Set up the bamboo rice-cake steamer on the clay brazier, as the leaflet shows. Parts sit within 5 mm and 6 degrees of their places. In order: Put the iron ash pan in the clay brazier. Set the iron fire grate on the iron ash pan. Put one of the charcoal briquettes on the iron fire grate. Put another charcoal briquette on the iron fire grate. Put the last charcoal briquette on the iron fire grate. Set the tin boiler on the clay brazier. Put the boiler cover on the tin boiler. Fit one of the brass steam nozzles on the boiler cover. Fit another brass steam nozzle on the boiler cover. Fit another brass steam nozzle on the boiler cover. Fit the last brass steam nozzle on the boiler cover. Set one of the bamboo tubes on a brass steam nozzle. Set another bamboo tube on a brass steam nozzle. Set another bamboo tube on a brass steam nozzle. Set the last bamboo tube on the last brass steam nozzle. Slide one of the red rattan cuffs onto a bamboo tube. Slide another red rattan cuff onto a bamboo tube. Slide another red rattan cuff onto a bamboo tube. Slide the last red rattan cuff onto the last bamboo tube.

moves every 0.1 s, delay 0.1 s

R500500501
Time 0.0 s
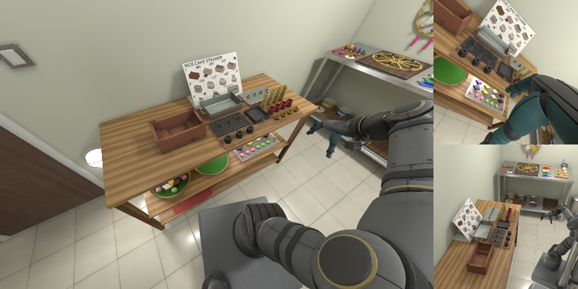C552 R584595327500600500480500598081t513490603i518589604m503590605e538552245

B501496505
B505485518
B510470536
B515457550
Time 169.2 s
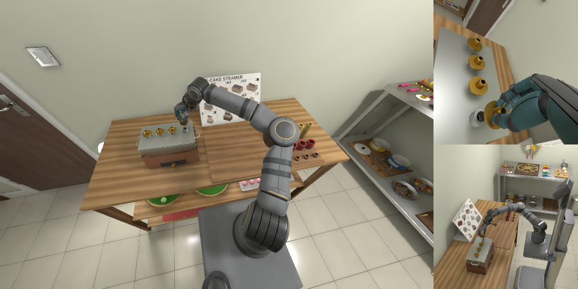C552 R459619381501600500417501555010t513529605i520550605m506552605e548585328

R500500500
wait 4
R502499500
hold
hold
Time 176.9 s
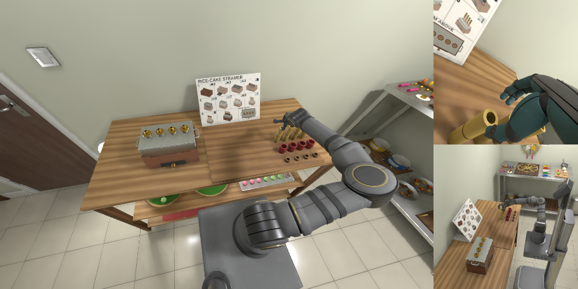C552 R592641396506598516536483592045t513511605i520568605m506569605e588585287

R499527501
R499520500
hold
hold
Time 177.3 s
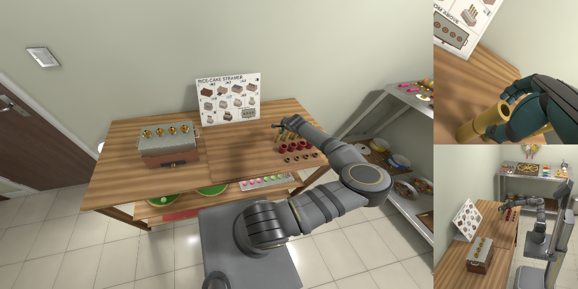C552 R591650396506598516536483592045t513511605i520568605m506569605e589587288

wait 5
R499500501
hold
hold
hold
Rt500504500i500497500m500497500
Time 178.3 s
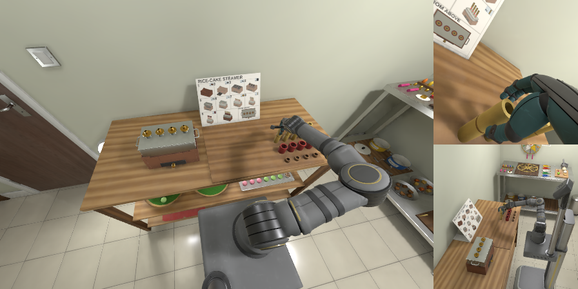C552 R591651396506598516536483592045t513511605i520568605m506569605e589588288

Rt500506500i500495500m500495500
Rt500506500
Rt500505500i500495500m500495500
Rt500504500i500495500m500495500
Rt500504500i500494500m500495500
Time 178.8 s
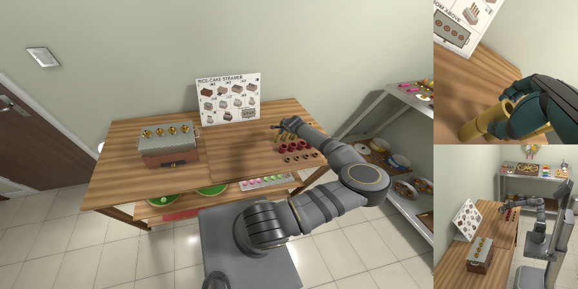C552 R591651396506598516536483592033t513517605i520562605m506563605e589588288

Rt500504500i500494500m500495500
Rt500505500i500494500m500495500
Rt500501500i500494500m499500500
Rt500503499i499498499m500499499
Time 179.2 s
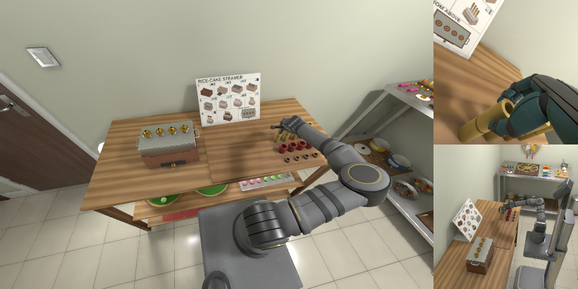C552 R591651396506598516536483592025t513519605i521557606m506558606e589588288

Rt500508498i499497499m500497499
Ri499498499m500497499
R500498500t500506499m500498500e501502499
R500489500t501505499e500499497
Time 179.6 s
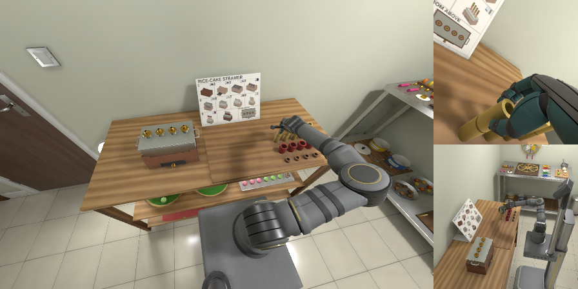C552 R591651396506598516536483592025t513520605i520556606m505558605e589588288

R498479500
R490469503500499500500
R479465505500496500500t501506499
R463466510500493500500m500498499
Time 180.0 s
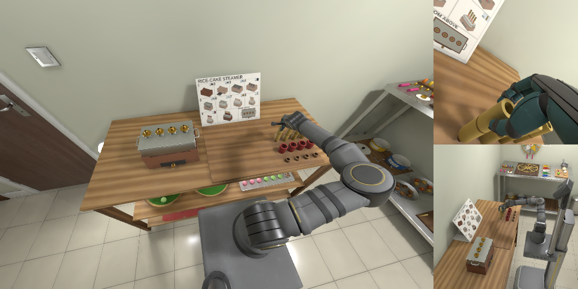C552 R590644396506598516536483592025t513520605i520556606m505558605e588586287

R449470513500491500500e490488512
R438475516500489500500e489491518
R434478516499488500500e488493521
R432480517499488500500e486494524
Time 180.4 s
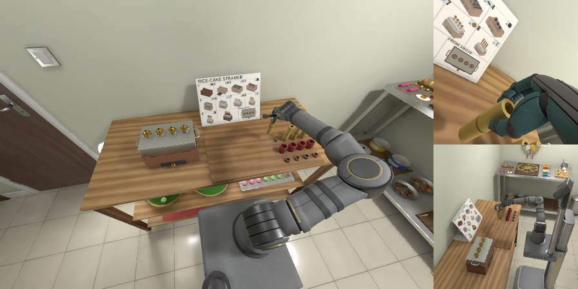C552 R573634401505598517526483595025t513520605i520556606m505558605e585582291

R432481517500488500500m500497499e484495526
R433482517500488500500e482496527
R432482517500487500500e480497528
R432482516500487500500t500507498e478498529
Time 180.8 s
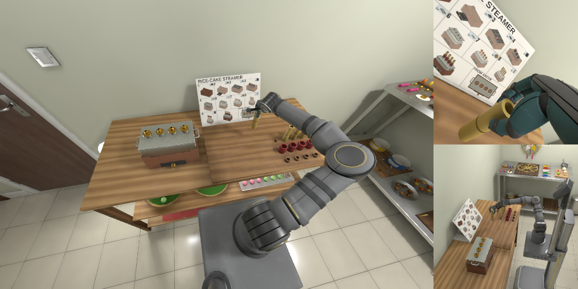C552 R551628406503599517513483598025t513520605i520556606m505558605e580580299

R432481515500487501500e477499529
R432481512500487501500t500507499i500496499e475499528
R432481510500487500500e473500527
R431481506500487500500e471499526
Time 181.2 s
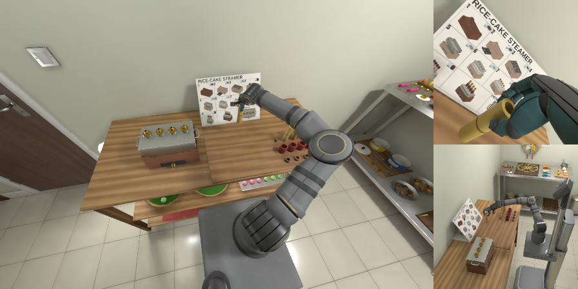C552 R529622411500599516498484599024t513520604i520556605m505558605e573579309

R431480504500487500500e470500525
R431480500500487500500e470500522
R431480497500487500500e468500521
R432480493500486500500e468499518
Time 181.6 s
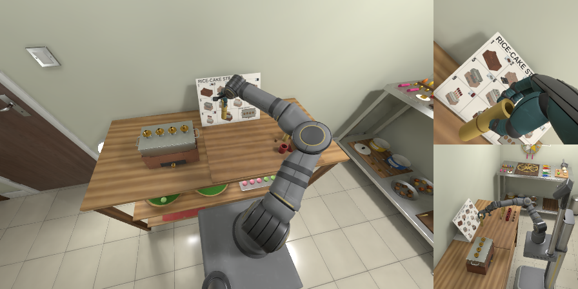C552 R506616412498599516484484597024t513520605i521556605m505558605e563579317

R432479490500486501500e467499516
R433479486500486501500e467498514
R434479483500486500500e466498512
R435479479500486500500e466497509
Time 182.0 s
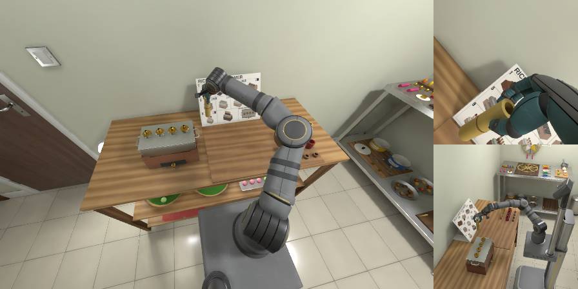C552 R484609409495599515469484594024t513520605i521556605m505558605e553579322

R436480475499486500500e466497507
R437480472499487501500t502507498e466497505
R439480469500487501500e467497504
R440480467500487500500
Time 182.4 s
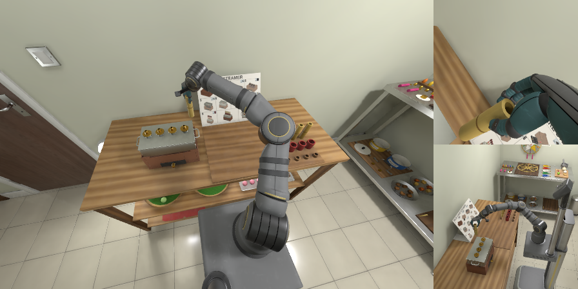C552 R463603401493599513455485588024t513520604i521556605m505558605e542578325

R441480465500487500500
R442480464500486500500
R442480463500486501500
R442482463499486501500e458501496
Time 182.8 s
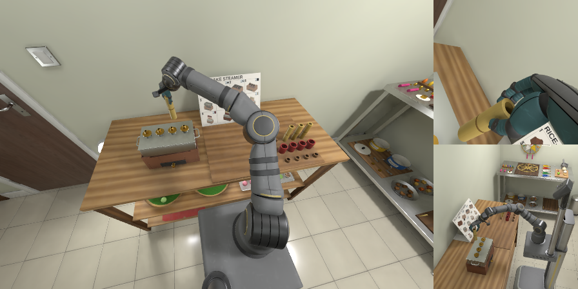C552 R443596390491599512442485580024t514520604i521556605m505558605e530576325

R441484463500487501500e455504494
R443491464500487500500e455506493
R447499466500488500500
R460509474500491500500
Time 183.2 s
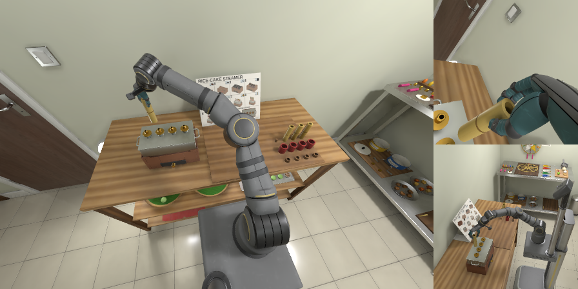C552 R423592378489599510430485570024t514520604i521556605m505558605e516577323

R474517483500494500500
R487515492
R495509496
hold
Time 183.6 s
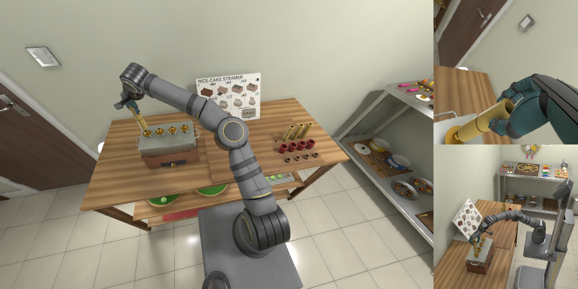C552 R414596372489599509426486565024t514520604i521556605m505558605e509579322

R501500500
hold
hold
R502504500500500501500t500507499i499496499
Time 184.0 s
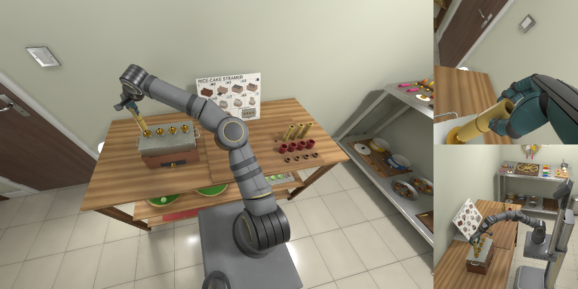C552 R414597372489599509426486565024t514520604i521556605m505558605e509579322

R503508499501500502500
R503512499
R503513500
R502515500
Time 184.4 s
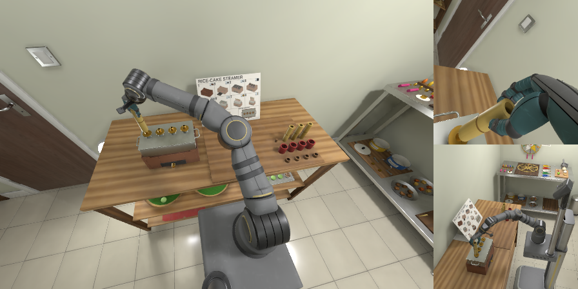C552 R414600372487599510426484565024t513520604i520556605m505558605e511579323

R502516500
R501512500
hold
hold
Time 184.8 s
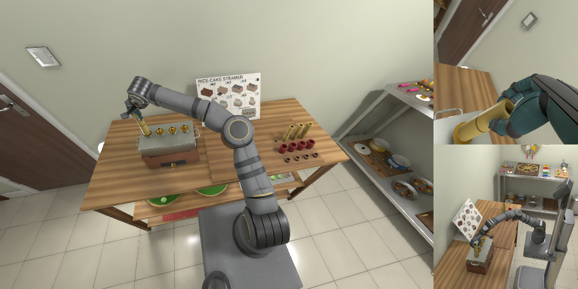C552 R415604372487599510426484565024t513520604i520556605m505558605e513580325

hold
Rt500505499i499497499m500498499
Rt500502500i500499500m500499500
Rt500499500i500501500m500501500
Rt500498500i500501500m500502500
Rt500498500i500502500m500502500
Rt500497500i500502500m500503500
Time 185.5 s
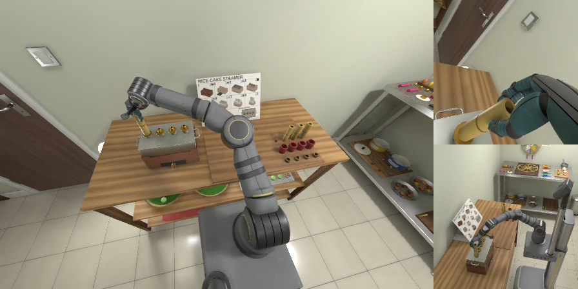C552 R415605372487599510426484565027t513519605i520558605m505559605e514580325

Rt500495500i500507500m500506500
Rt500492500i500510500m500508500
hold
hold
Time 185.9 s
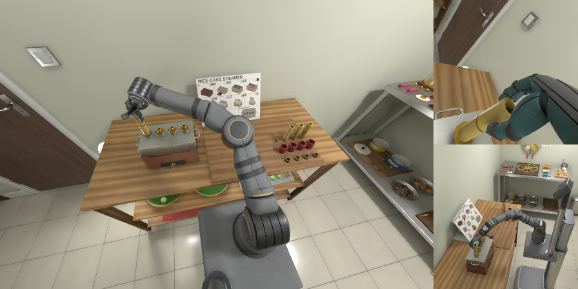C552 R415605372487599510426484565040t513513605i521566606m505566605e514580325

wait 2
R501498500
R501487500e496501499
R504476502
R519476512500503500500
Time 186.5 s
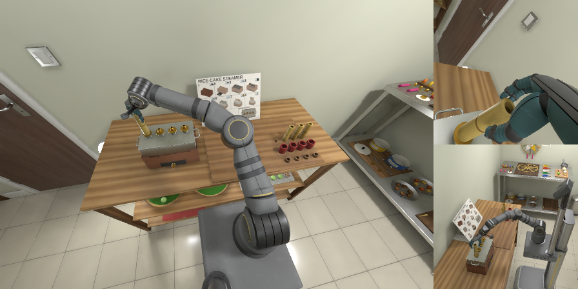C552 R415604372487599510426484565046t513510605i521569606m505568605e513580325

R536484523500507500500
R551496533500510500500
R558505537500512500500e542497507
R561512539500512500500e543500507
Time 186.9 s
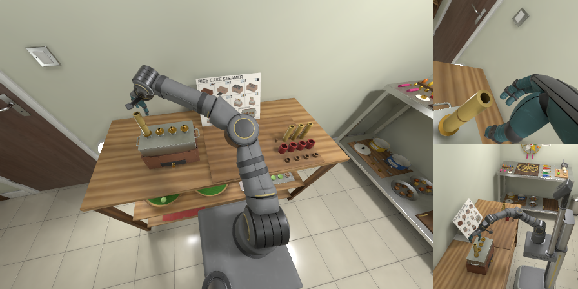C552 R423598377488599511430484569046t513510605i521569606m505568605e518578325

R562514540500513500500e542502505
R562514540500512500500e539503503
R562514540500512500500e536504501
R563514539500512500500e533504500
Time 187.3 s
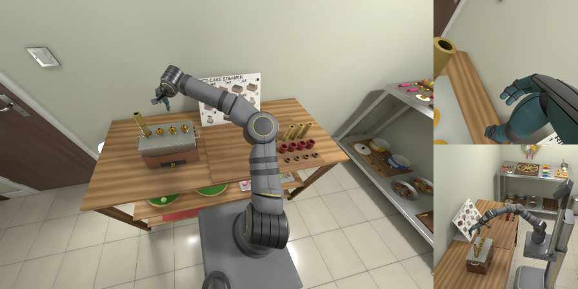C552 R443602390489599513440483579046t513510605i521569606m505568605e532578327

R563515539500513500500e530505499
R563514537500513500500e529505498
R564515535500513499500e528506497
R566515532500513499500e528505496
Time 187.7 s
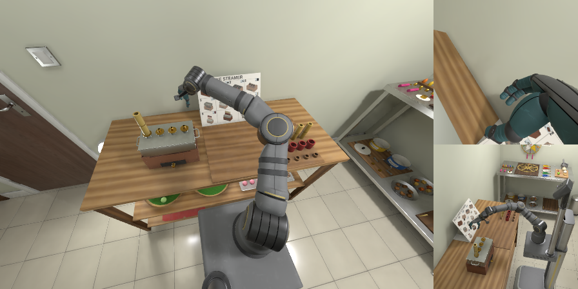C552 R464607403491599514452483586046t513510605i521569606m505568605e543580326

R567515529500513499500e528505494
R569515525500513500500e529504492
R570515522500513500500e530504490
R571516517500513500500e530504488
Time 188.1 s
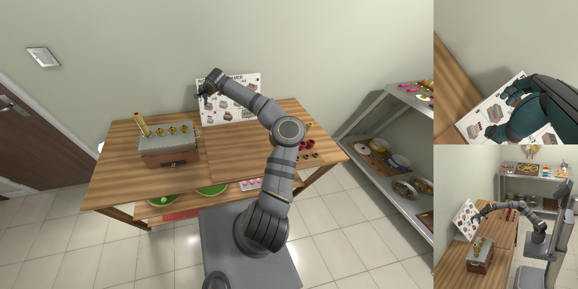C552 R485612413494599515465484592046t513510605i521569606m505568605e552582325

R571516514500514500500e530504487
R572516509500514500500e530503484
R572515506500513499500e530502482
R573515502500513499500e529502480
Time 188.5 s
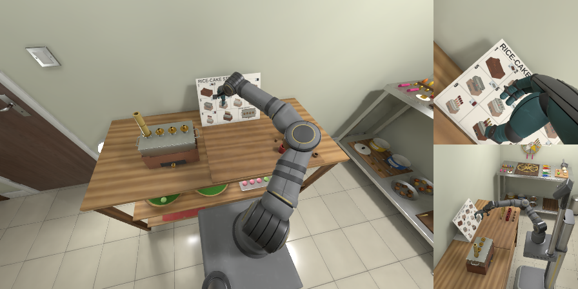C552 R509617418496599516480483597046t513510605i521569606m505568605e562583320

R572515498500513499500e529502478
R572515494500513500500e528501476
R572515491500513500500e527501474
R572515487500513500500e526501472
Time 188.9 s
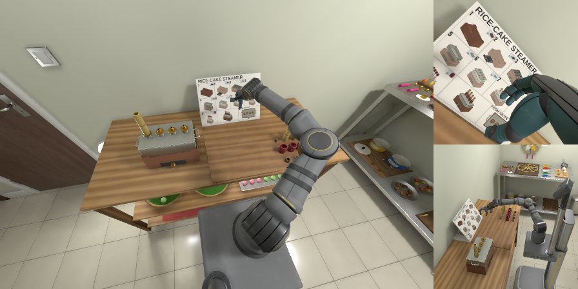C552 R532622418499599517494483598046t513510605i521569606m505568605e571584314

R571515484500513500500e525502471
R570514482500512500500e523502471
R570514481500512499500e521503471
R570514481500512499500e519504472
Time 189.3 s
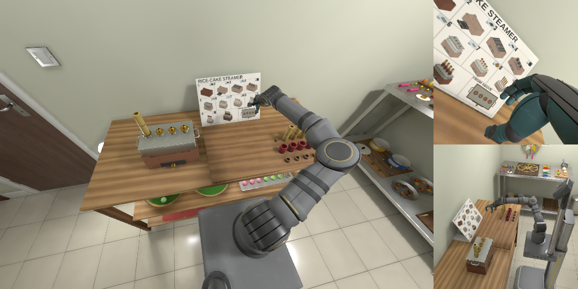C552 R556627413501599517508483598046t513510605i521569606m505568605e580584304

R570514481500512500500
R570515480500512500500
R570515480500512500500
R568514481500512499500e512509480
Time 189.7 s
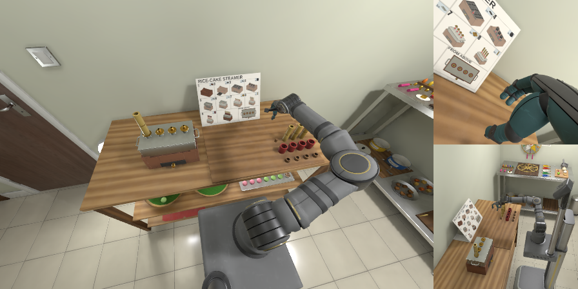C552 R579632407503599517521483596046t513510605i521569606m505568605e585586295

R564515482500511499500
R552517486500509500500
R538518489500507500500
R522514494
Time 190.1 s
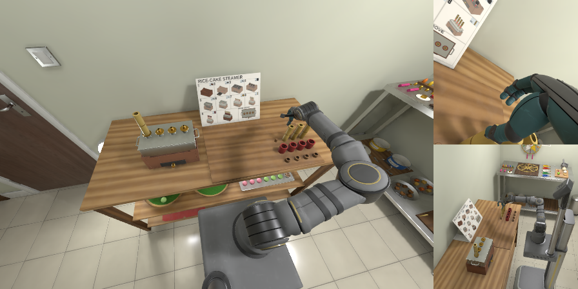C552 R600637401506598517533482593046t513510605i521569606m505568605e589589289

hold
hold
hold
hold
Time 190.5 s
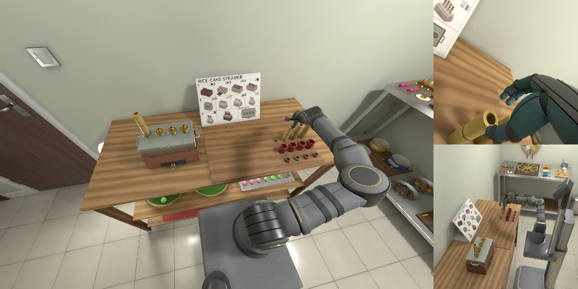C552 R606641399506598516537483591046t513510605i521569606m505568605e590590289

R499509500
R499519499
R499527499e503509501
R499527500e504512502
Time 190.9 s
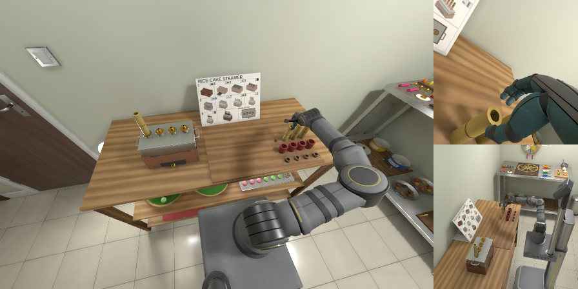C552 R606644399506598516537482591046t513510605i521569606m505568605e590590289

R499520500
hold
hold
R500501500
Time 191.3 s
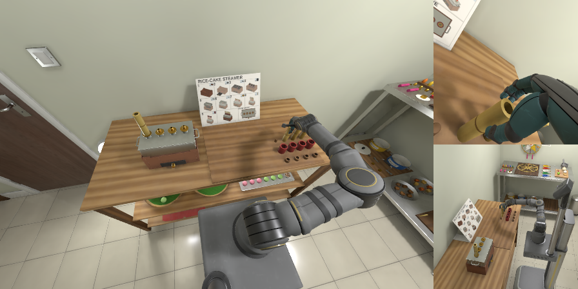C552 R605651399506598516536483591046t513510605i521569606m505568605e591594289

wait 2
Rt500506500i499495500m500495500
hold
Rt500506500i500495500m500495500
Rt500505500i500494500m500495500
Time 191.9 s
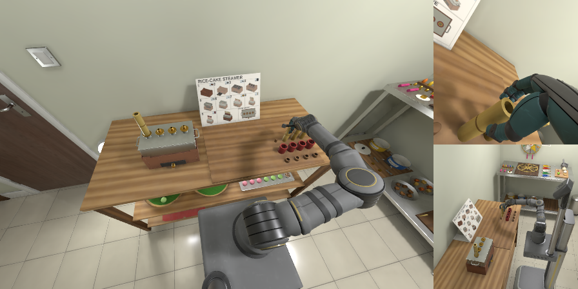C552 R606651398506598516537483591039t513514605i520565606m505565605e591594289

Rt500504500i500494500m500495500
Rt500504500i500494500m500495500
Rt500504500i500494500m500495500
Rt500505500i500494500m500495500
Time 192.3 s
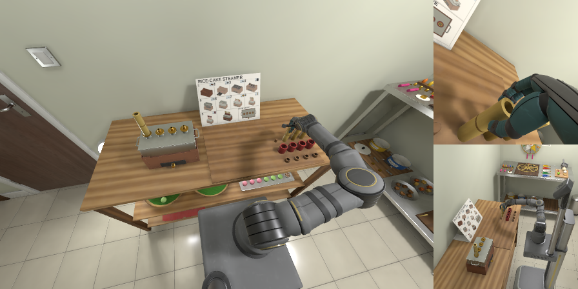C552 R606651398506598516537483591028t513519605i520559606m505559605e591594289

Rt499500500i500499500m500495500
Rt500504499i500498499m500499500
Rt500509498i499496499m500499499
Rt501509498
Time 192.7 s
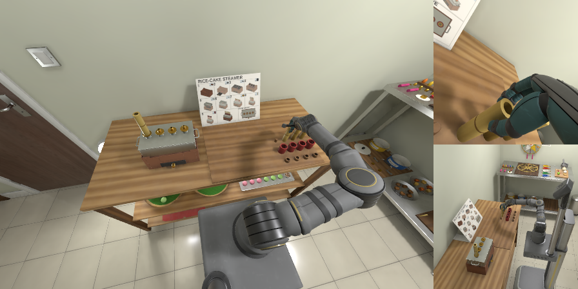C552 R606651398506598516537483591025t513519605i520556606m505556606e591594289

R499494500t501509498i499495499m500497499
R499484500
R495474502500499500500
R486467504500497500500
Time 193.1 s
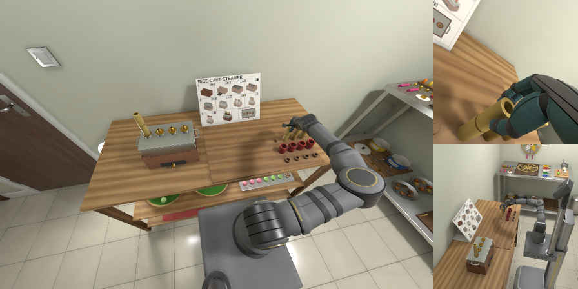C552 R606649398506598516537483591023t513521604i520556606m505557605e591593289

R472465508500495500500
R456468512499492500500e492488508
R444473516499489500500e491490512
R437478518499488500500e490492516
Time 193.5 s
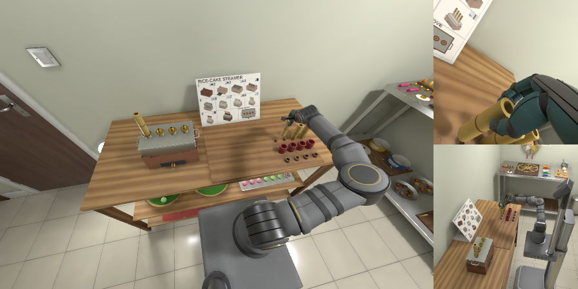C552 R598638401506598517532483593023t513521604i520556606m505557605e589588290

R434480518500487500500e489492519
R433481518500487500500e487493521
R433482518500487500500e486494523
R433482518500487500500e484495525
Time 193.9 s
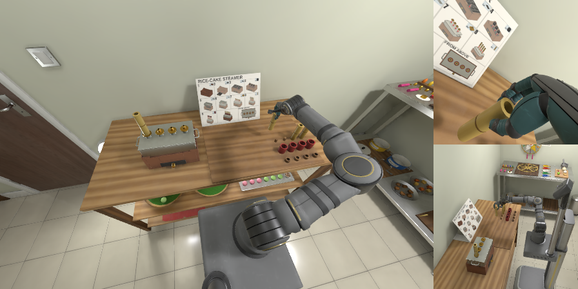C552 R577631406503599516519483597023t513521604i520556606m505557605e585586295

R433482518500487500500e482496526
R432482516500487501500e481497526
R432482514500487501500e479497526
R432482511500487500500e478497525
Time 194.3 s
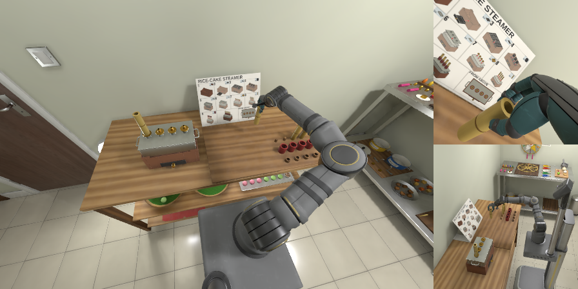C552 R555625412501599517504483599023t513521604i520556606m505557605e580584304

R432481508500487500500e477497524
R432481505500487500500e477497523
R432481501500487500500e476496521
R432481497500486500500e476496519
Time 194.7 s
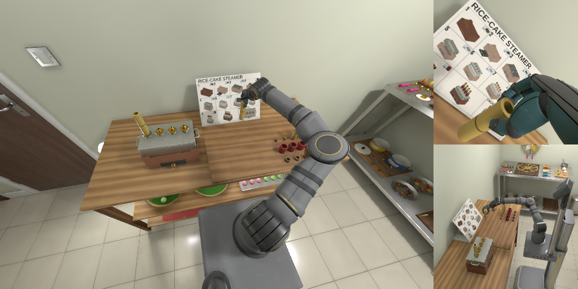C552 R533619415499599516490484598023t513521604i520556606m505557605e573583312

R432481494500486500500e475495517
R432481490500486501500e474495516
R433481487499486501500e474495514
R433481483500486500500e475495512
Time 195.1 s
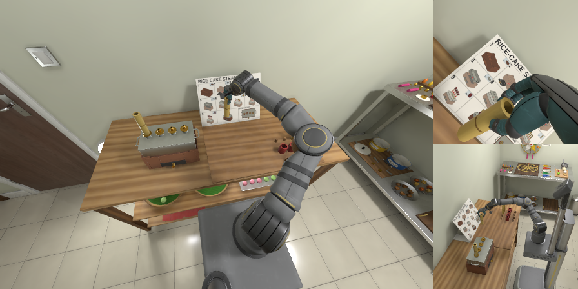C552 R511614414496599515475484595023t513521604i520556606m505557605e565581318

R435481479500487500500e475494511
R436482476500487500500e475494509
R437482473499487501500e474494508
R438482470499487501500e474493507
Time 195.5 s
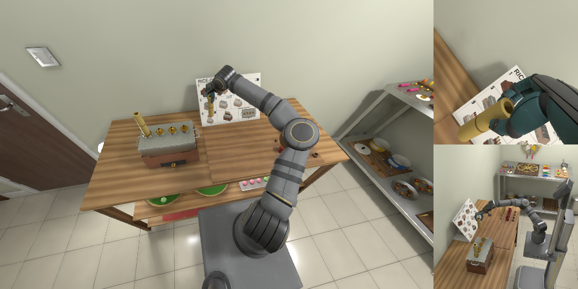C552 R489607408494599514461484591023t513521604i520556606m505557605e556579321

R440482468500487500500e474493505
R441482466500487500500e473493505
R441482465500487500500e471494504
R441482465499487501500e469495504
